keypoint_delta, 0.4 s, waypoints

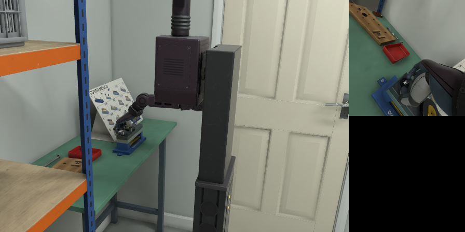R -230 573 1516, 0 100 -4, -100 0 2, 13, tips 14 21 91, 15 55 92, 5 37 56, -8 33 50, -18 33 45. Base. Camera 663, 1 30 96, 100 -4 0

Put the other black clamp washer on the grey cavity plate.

R500500501508500499491500499t499496500i499507500m500500505r500500504l501500503 B500500500
